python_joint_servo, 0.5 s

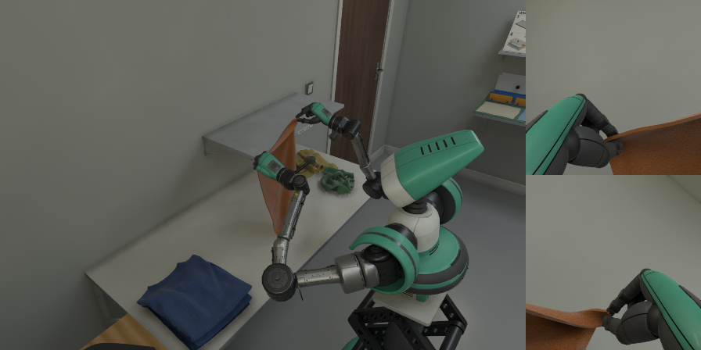R joints 66 22 -18 116 11 -69 25, 594 -150 562, 89 10 -45, 45 6 89, 0, tips 16 40 124, 17 53 126, 6 45 63, -10 43 56, -22 42 51. L joints 77 47 -52 123 7 -68 92, 587 107 478, 83 -34 -44, -55 -36 -76, 0, tips 14 -41 124, 17 -51 126, 6 -45 63, -10 -43 56, -22 -42 51. Torso joints 260. Base. Camera -211 1018 1170, 55 -64 -53, -76 -64 -2
right.servo_j([1.157, 0.381, -0.311, 2.022, 0.189, -1.196, 0.430])
right.gripper.move(0.000)
right.move_thumb(0.016, 0.040, 0.124)
right.move_index(0.017, 0.053, 0.126)
right.move_middle(0.006, 0.045, 0.063)
right.move_ring(-0.010, 0.043, 0.056)
right.move_little(-0.022, 0.042, 0.051)
left.servo_j([1.349, 0.815, -0.900, 2.142, 0.116, -1.193, 1.604])
left.gripper.move(0.000)
left.move_thumb(0.014, -0.041, 0.124)
left.move_index(0.017, -0.051, 0.126)
left.move_middle(0.006, -0.045, 0.063)
left.move_ring(-0.010, -0.043, 0.056)
left.move_little(-0.022, -0.042, 0.051)
torso.move(0.260)
base.move(0.000, 0.000, 0.000)

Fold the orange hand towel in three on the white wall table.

right.servo_j([1.124, 0.436, -0.248, 2.047, 0.333, -1.240, 0.383])
right.move_thumb(0.018, 0.065, 0.113)
right.move_index(0.022, 0.025, 0.112)
right.move_ring(-0.010, 0.042, 0.056)
right.move_little(-0.021, 0.041, 0.051)
left.servo_j([1.496, 0.818, -0.928, 2.097, 0.305, -1.156, 1.294])
left.gripper.move(0.001)
left.move_thumb(0.018, -0.067, 0.112)
left.move_index(0.022, -0.025, 0.112)
left.move_middle(0.006, -0.044, 0.063)
left.move_ring(-0.011, -0.042, 0.056)
left.move_little(-0.021, -0.042, 0.051)
